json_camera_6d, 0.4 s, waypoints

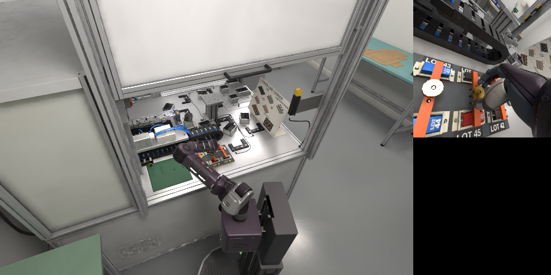R 39 106 1609, 0 72 69, 16 -69 71, 33, tips 12 17 104, 20 62 106, 5 62 105, -8 34 55, -18 33 50. Base. Camera 1252, 0 -72 -69
{"arm": {"position": [0.039, 0.106, 1.609], "rotation": [-0.987, -0.113, 0.116, 0.162, -0.685, 0.710], "gripper": 0.033, "thumb": [0.012, 0.017, 0.104], "index": [0.020, 0.062, 0.106], "middle": [0.005, 0.062, 0.105], "ring": [-0.008, 0.034, 0.055], "little": [-0.018, 0.033, 0.050]}, "base": [0.000, 0.000, 0.000]}

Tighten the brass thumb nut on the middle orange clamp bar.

{"arm": {"position": [0.039, 0.106, 1.609], "rotation": [-0.987, -0.113, 0.116, 0.162, -0.685, 0.711], "gripper": 0.023, "thumb": [0.012, 0.021, 0.105], "index": [0.020, 0.055, 0.105], "middle": [0.005, 0.057, 0.105], "ring": [-0.008, 0.034, 0.055], "little": [-0.017, 0.033, 0.050]}, "base": [0.000, 0.000, -0.001]}
